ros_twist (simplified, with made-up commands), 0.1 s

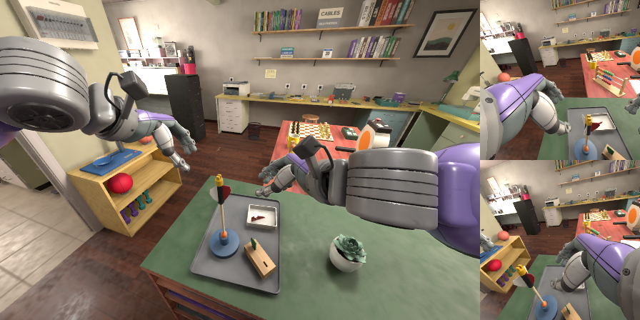R 466 -5 1075, 18 66 -73, 97 -23 4, 34, tips 15 22 124, 24 71 125, 6 71 125, -10 40 66. L 476 169 1128, 19 -40 -90, -97 -23 -10, 51, tips 15 -14 125, 24 -79 125, 7 -79 125, -10 -40 66. Base. Camera 183 12 1312, 84 11 -53, 13 -99 0

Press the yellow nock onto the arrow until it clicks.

right_twist: {linear: {x: 0.000, y: 0.000, z: 0.000}, angular: {x: 0.00, y: 0.00, z: 0.00}}
right_gripper: {position: 0.034}
right_thumb: {thumb_x: 0.000, thumb_y: 0.000, thumb_z: 0.000}
right_index: {index_x: 0.000, index_y: 0.000, index_z: 0.000}
right_middle: {middle_x: 0.000, middle_y: 0.000, middle_z: 0.000}
right_ring: {ring_x: 0.000, ring_y: 0.000, ring_z: 0.000}
left_twist: {linear: {x: -0.013, y: 0.073, z: 0.022}, angular: {x: -0.34, y: -0.20, z: 0.00}}
left_gripper: {position: 0.050}
left_thumb: {thumb_x: 0.000, thumb_y: 0.000, thumb_z: 0.000}
left_index: {index_x: 0.000, index_y: 0.000, index_z: 0.000}
left_middle: {middle_x: 0.000, middle_y: 0.000, middle_z: 0.000}
left_ring: {ring_x: 0.000, ring_y: 0.000, ring_z: 0.000}
cmd_vel: {linear: {x: 0.000, y: 0.000}, angular: {z: 0.00}}
